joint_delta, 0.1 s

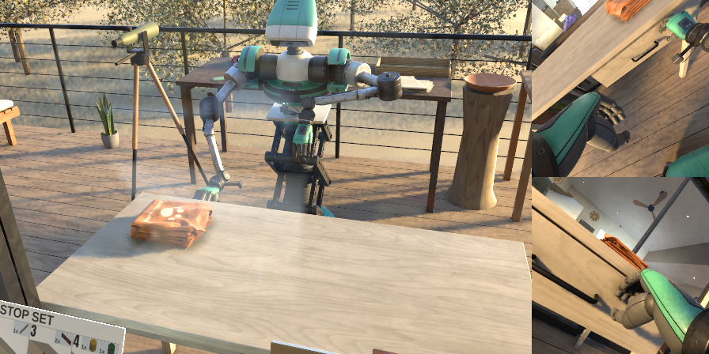R joints 69 29 -111 58 -45 -51 145, 703 -205 718, 75 -1 -67, 67 -1 75, 22, tips 15 28 124, 21 65 125, 4 65 125, -13 66 121, -28 68 109. L joints 100 54 -105 133 53 -74 88, 405 103 865, -15 -5 -99, -99 0 15, 21, tips 15 -29 124, 21 -65 125, 4 -65 125, -12 -66 122, -27 -67 110. Torso joints 223. Base. Camera 2274 564 1733, -85 -28 -45, -29 96 -4

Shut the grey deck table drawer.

R503488503473498518507508t500500500i500501500m500516504r500500500l501500500 L499500500498500501499501t500500499i500499500m500500500r500500500l500501499 B500500500
